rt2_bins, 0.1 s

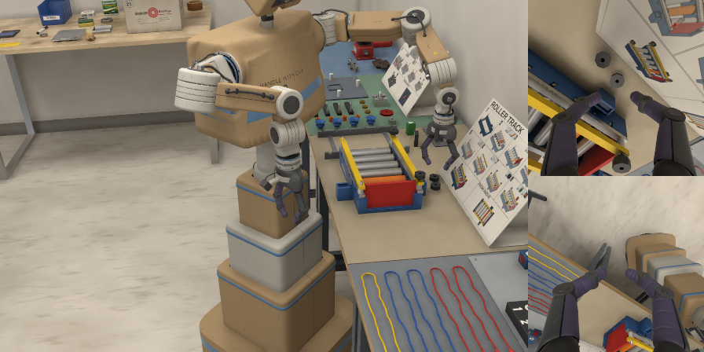R 342 -327 185, 0 0 -100, -98 18 0, 27, tips 0 -22 146, 0 21 147. L 460 278 97, -1 -1 -100, 100 -2 -1, 42, tips 0 30 146, 0 -29 147. Base. Camera 1089 -1250 995, -58 64 -50, 76 64 -5

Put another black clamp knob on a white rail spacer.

0 128 128 128 128 128 128 200 128 128 128 128 128 128 128 128 127 128 128 128 170 128 128 128 128 128 128 128 128 128
